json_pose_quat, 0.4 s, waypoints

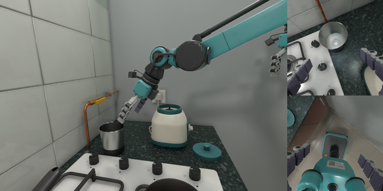R 424 80 301, 0 0 -100, 0 -100 0, 116. L 514 702 166, 29 45 -85, 82 -57 -2, 116. Camera -31 744 361, 96 -18 -20, -19 -98 -3
{"right": {"position": [0.424, 0.080, 0.301], "rotation": [0.001, 1.000, 0.001, 0.000], "gripper": 0.116}, "left": {"position": [0.514, 0.702, 0.166], "rotation": [0.139, -0.853, -0.443, -0.239], "gripper": 0.116}}

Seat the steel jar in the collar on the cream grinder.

{"right": {"position": [0.424, 0.080, 0.300]}, "left": {"position": [0.540, 0.737, 0.135], "rotation": [0.153, -0.827, -0.475, -0.259]}}
